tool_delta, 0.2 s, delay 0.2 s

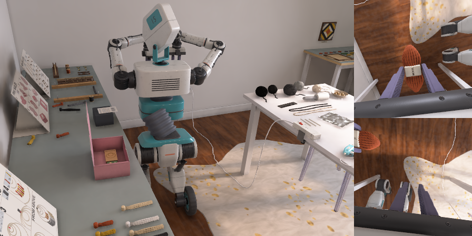R 19 706 2145, -1 100 0, 96 1 27, 30. L -187 746 2199, 0 100 0, 26 0 -96, 49. Base. Camera 907, 2 46 89, 100 -4 0

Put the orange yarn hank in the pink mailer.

R499500500500500500500 L499501499500500500490 B456498555
